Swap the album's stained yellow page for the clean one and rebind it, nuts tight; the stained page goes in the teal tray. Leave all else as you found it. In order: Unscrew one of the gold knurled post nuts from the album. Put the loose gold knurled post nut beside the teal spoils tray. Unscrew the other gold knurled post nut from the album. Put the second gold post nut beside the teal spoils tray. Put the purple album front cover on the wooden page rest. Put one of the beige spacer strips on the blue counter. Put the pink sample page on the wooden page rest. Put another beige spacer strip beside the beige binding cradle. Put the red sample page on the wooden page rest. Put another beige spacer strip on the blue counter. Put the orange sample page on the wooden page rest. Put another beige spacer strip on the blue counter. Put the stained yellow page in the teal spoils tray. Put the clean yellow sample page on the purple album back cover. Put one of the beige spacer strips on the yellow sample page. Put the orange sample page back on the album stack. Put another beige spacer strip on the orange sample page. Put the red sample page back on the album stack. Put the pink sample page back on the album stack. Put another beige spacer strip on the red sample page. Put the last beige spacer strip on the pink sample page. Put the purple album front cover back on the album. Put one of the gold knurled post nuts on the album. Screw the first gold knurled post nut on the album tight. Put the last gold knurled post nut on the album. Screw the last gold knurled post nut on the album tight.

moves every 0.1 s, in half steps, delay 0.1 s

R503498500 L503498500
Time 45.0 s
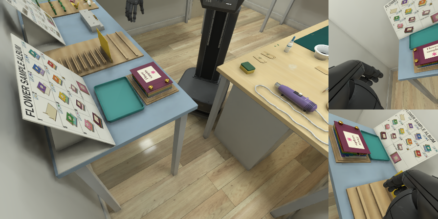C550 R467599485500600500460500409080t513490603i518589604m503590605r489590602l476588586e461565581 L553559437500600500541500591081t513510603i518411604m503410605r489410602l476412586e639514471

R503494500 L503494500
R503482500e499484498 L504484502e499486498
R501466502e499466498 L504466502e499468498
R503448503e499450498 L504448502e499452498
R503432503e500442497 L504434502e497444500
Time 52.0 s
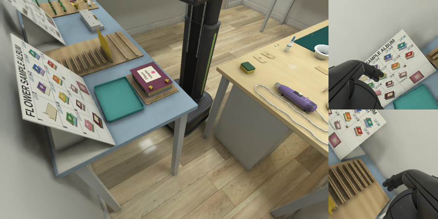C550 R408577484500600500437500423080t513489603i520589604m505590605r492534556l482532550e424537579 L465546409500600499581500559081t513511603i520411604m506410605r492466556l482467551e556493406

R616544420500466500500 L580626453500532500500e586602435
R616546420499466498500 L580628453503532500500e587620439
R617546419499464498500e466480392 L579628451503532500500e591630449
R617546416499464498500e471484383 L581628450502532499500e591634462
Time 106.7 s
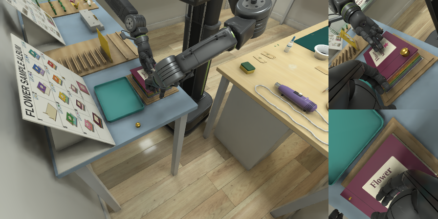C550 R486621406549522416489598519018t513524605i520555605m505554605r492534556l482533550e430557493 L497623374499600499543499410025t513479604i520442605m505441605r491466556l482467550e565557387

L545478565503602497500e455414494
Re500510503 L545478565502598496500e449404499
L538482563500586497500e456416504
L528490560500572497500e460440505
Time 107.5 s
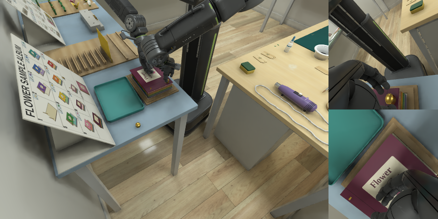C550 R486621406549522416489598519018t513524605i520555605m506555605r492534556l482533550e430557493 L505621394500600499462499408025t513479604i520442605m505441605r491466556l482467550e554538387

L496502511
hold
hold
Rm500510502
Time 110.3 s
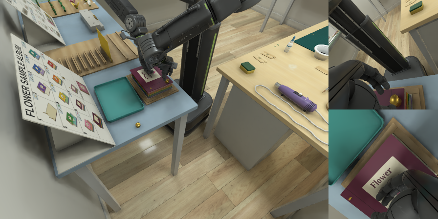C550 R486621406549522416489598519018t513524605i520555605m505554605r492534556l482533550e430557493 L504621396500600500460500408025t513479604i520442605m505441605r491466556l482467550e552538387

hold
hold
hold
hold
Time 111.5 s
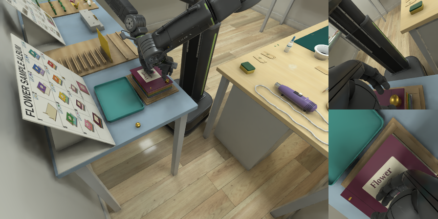C550 R486621406549522416489598519018t513524605i520555605m505554605r492534556l482533550e430557493 L504621396500600500460500408025t513479604i520442605m505441605r491466556l482467550e552538387

hold
hold
hold
hold
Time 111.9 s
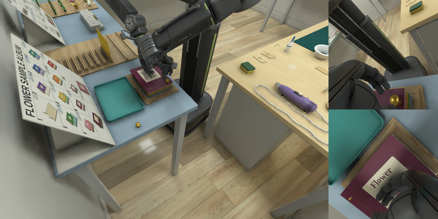C550 R486621406549522416489598519018t513524605i520555605m505555605r492534556l482533550e430557493 L504621396500600500460500408025t513479604i520442605m505441605r491466556l482467550e552538387

Rm501509501
hold
hold
hold
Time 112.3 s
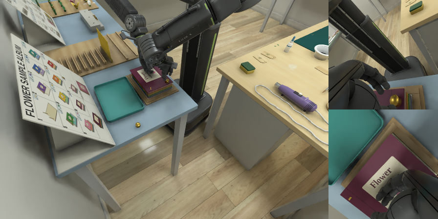C550 R486621406549522416489598519018t513524605i520555605m506554605r492534556l482533550e430557493 L504621396500600500460500408025t513479604i520442605m505441605r491466556l482467550e552538387

hold
hold
hold
hold
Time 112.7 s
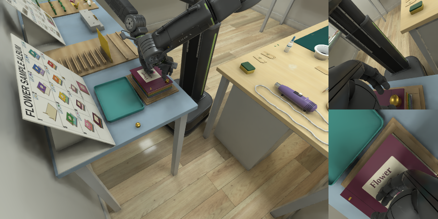C550 R486621406549522416489598519018t513524605i520555605m506554605r492534556l482533550e430557493 L504621396500600500460500408025t513479604i520442605m505441605r491466556l482467550e552538387

hold
hold
Rm500509501
hold
hold
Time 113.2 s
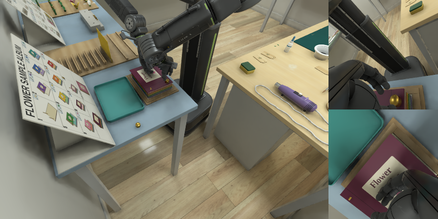C550 R486621406549522416489598519018t513524605i520555605m506554605r492534556l482533550e430557493 L504621396500600500460500408025t513479604i520442605m505441605r491466556l482467550e552538387

hold
hold
Rm500509501
hold
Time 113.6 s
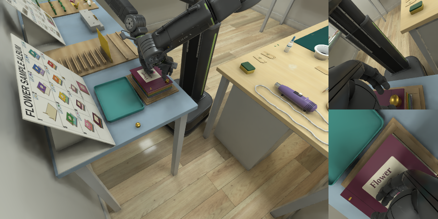C550 R486621406549522416489598519018t513524605i520555605m505554605r492534556l482533550e430557493 L504621396500600500460500408025t513479604i520442605m505441605r491466556l482467550e552538387

hold
hold
hold
hold
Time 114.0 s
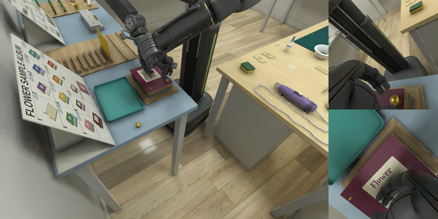C550 R486621406549522416489598519018t513524605i520555605m505554605r492534556l482533550e430557493 L504621396500600500460500408025t513479604i520442605m505441605r491466556l482467550e552538387

hold
hold
L500502500
L498516501
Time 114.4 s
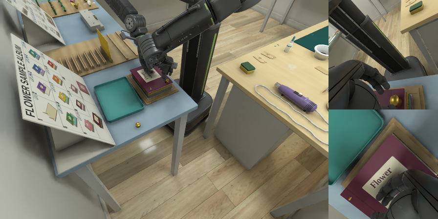C550 R486621406549522416489598519018t513524605i520555605m505554605r492534556l482533550e430557493 L504621396500600500460500408025t513479604i520442605m505441605r491466556l482467550e552539387

L500528503
L500532503
L500528503t500499500i500502500m500502500
L498518501t500496500i500504500m500504500
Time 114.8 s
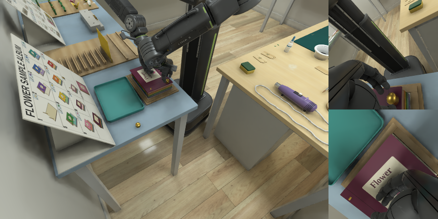C550 R486621406549522416489598519018t513524605i520555605m505554605r492534556l482533550e430557493 L503624396500600500460500408025t513479604i520442605m505441605r491466556l482467550e551541387

L500512503i500504500
Li500505500m500504500
Lt500497500i500505500m500504500
L500500500i500505500m500504500
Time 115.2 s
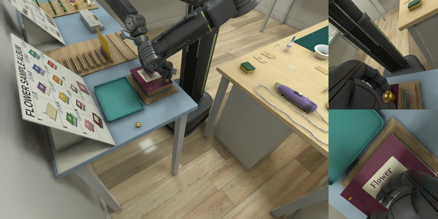C550 R486621406549522416489598519018t513524605i520555605m505554605r492534556l482533550e430557493 L503627396500600500460500408016t513476604i520447605m505446605r491466556l482467550e551542387

L500500500t500497501i500499500m500504501
L500502500t500502500m500504500
L500504500500498500500m500503500
L500504500500482500500t501491497i499507498m500504498r500500499e507500499
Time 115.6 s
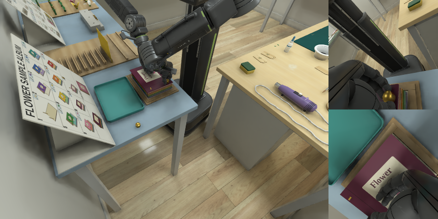C550 R486621406549522416489598519018t513524605i520555605m505554605r492534556l482533550e430557493 L503627396500600500460500408014t513474605i520447606m505450606r491466556l482467550e551542387

L500502500500462500500t502481494i498512497m499507496r500500497l500500498
L502502499500446500500t503475490i498514495m499511494
L502502499500440500500t503477491e553514494
L503502500501438502500r500500498l501500498e563524494
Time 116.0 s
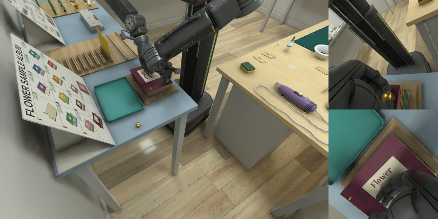C550 R486621406549522416489598519018t513524605i520555605m505554605r492534556l482533550e430557493 L503627396500600500475500403009t511472604i520449605m505451604r491466553l482467548e554542386

L501500502500438500500t506478491r500500498
Re500512503 L501500502500436500500i497512496r500500498l500500498e568528500
L501500502500436500500
L501500502498436501500t510478491r500500498l500500498
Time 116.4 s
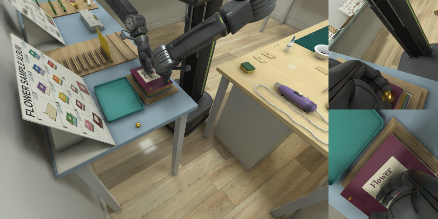C550 R486621406549522416489598519018t513524605i520555605m505554605r492534556l482533550e429557493 L504627396501600500513500401006t508471603i521451605m504452604r492467551l482467546e566546386

L501500502498436501500
L500500500498438501500t513478491r500499498l500499498
L500500500501436502500
L501500502501438502500
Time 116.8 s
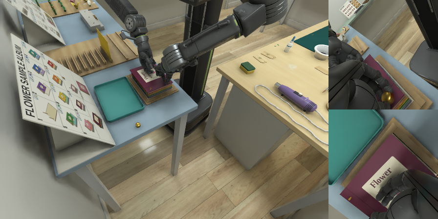C550 R486621406549522416489598519018t513524605i520555605m505554605r492534556l482533550e430557493 L504627396501600500542500409006t506470603i521452605m504452604r492466549l482467544e573547387

L501500502501434502500t514478490i496511495r500499499l500499499
L503502503500414500500e560500515
L504502505499394498500e571504521
L504502507499388498500i497514495m500507497r500499499e569510523
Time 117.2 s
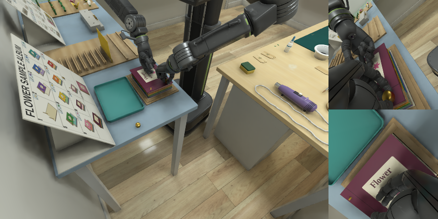C550 R486621406549522416489598519018t513524605i520555605m505554605r492534556l482533550e429557493 L504627395500600500573500431007t512471604i520449605m504454604r492465548l482465543e582547388

L504502507498392501500
L502502509500396503500
L501502510500398503500
L498502510500394503500
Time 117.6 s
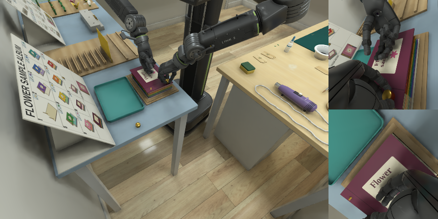C550 R486621406549522416489598519018t513524605i520555605m505554605r492534556l482533550e430557493 L504627395502600500599498485007t514471604i520449605m504454604r492464547l482465542e591548392

L497502508500386503500t502478490i498513495m501507495
Rm500510501 L497502508498376504500
L494502508497368503500
L494500508497366503500e411540476
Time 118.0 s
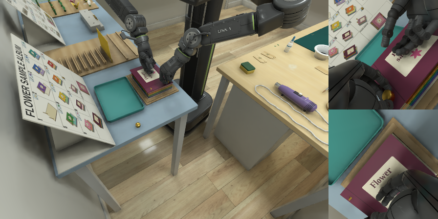C550 R486621406549522416489597519018t513524605i520555605m505554605r492534556l482533550e429557493 L505627396501600501590498544007t510470603i521449605m505452604r492464547l482465542e593552393

L492500509498384501500e401524474
L491500511500406500500e378468468
L492500509500426500500e359418470
Re501512502 L494500505499434498500e347388481
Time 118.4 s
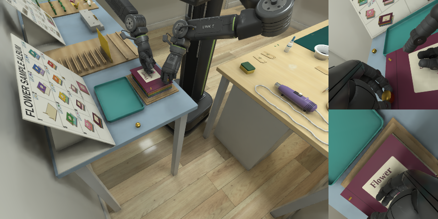C550 R486621406549522416488597519018t513524605i520555605m505555605r492534556l482533550e429557493 L504628397499600501538499592006t506469603i521451604m505450604r492464547l482465542e574552387

L496498501497446497500t506489496i498506498m500507497e366398494
L497498500497464497500t502500501i500501500m500503500
L497498500497502497500t502502501i500499500m500501500
L500498500500560497500t503502501i500498500e551492501
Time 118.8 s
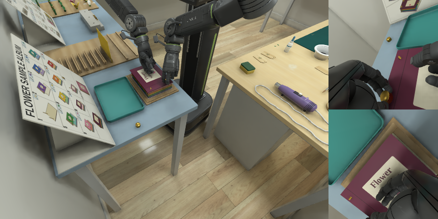C550 R486621406549522416489598519018t513524605i520555605m505555605r492534556l482533550e430557493 L504627397499600501513500599007t504469602i521451604m505448605r492464547l482465542e559541386

L500498500500610497500t503502500i500497500m500500499e627520504
L501498502500640500500t502503500i500497500m500498500e670540515
L503498500498650501500t503508500i500492500m500494500r500501502l500500501e669546532
L504498499497650503500t505507501i500491501m500493500r500502505l501502504e639538537
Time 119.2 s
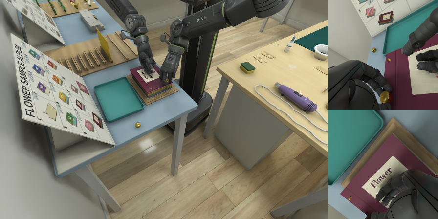C550 R486621406549522416489598519018t513524605i520555605m505555605r492534556l482533550e429557493 L503627397501600502555498584013t506473603i521448604m505447604r492464547l482465542e573542387

L503498497498642504500i499491501m501493501r500500504l500501503
L502498496500620506500t503502501i499492501m501495501r500500502l500501505e537490513
Rm501509501 L498498494500600506500i499494501r500500502
Re500508503 L496498493500584506500t501500500l501501503e478468493
